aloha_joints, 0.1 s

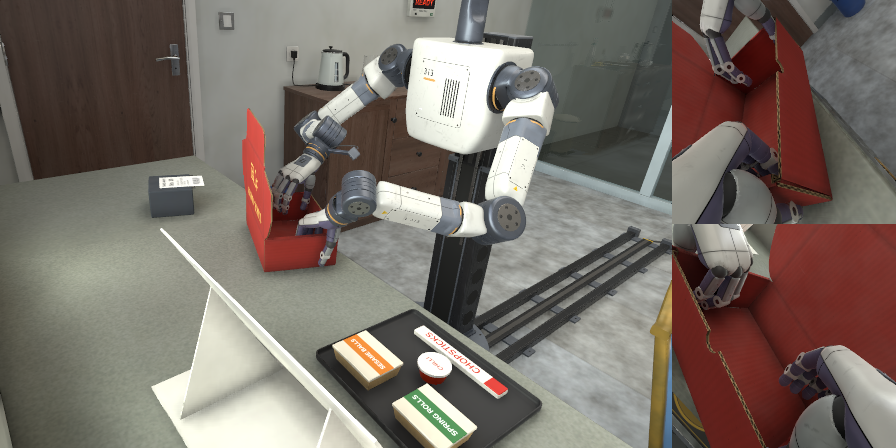R joints 34 37 -55 121 12 -75 48, 522 -104 859, 22 -1 -98, 94 26 21, 65, tips 15 6 124, 21 86 125, 4 86 125, -13 87 122, -27 89 109. L joints 40 20 -34 81 68 -81 -64, 579 80 822, 13 -4 -99, 4 100 -3, 7, tips 12 -26 125, 20 -45 122, 5 -51 124, -12 -55 122, -26 -57 111. Torso joints 677. Base. Camera 1162 823 1366, -58 -69 -44, -78 62 6
[0.706, 0.347, -0.589, 1.408, 1.189, -1.420, -1.114, 0.07, 0.012, -0.026, 0.125, 0.020, -0.045, 0.122, 0.005, -0.051, 0.124, -0.012, -0.055, 0.122, -0.026, -0.057, 0.111, 0.600, 0.653, -0.952, 2.121, 0.218, -1.313, 0.841, 0.68, 0.015, 0.006, 0.124, 0.021, 0.086, 0.125, 0.004, 0.086, 0.125, -0.013, 0.087, 0.122, -0.027, 0.089, 0.109, 0.677, 0.000, 0.000, 0.000]

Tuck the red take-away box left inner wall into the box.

[0.702, 0.347, -0.585, 1.412, 1.181, -1.411, -1.087, 0.00, 0.022, -0.054, 0.116, 0.021, -0.045, 0.122, 0.005, -0.047, 0.122, -0.012, -0.051, 0.120, -0.033, -0.050, 0.109, 0.646, 0.654, -0.943, 2.038, 0.302, -1.224, 0.761, 0.70, 0.016, 0.004, 0.124, 0.021, 0.086, 0.125, 0.004, 0.086, 0.125, -0.013, 0.087, 0.122, -0.027, 0.089, 0.109, 0.677, 0.000, 0.000, 0.000]
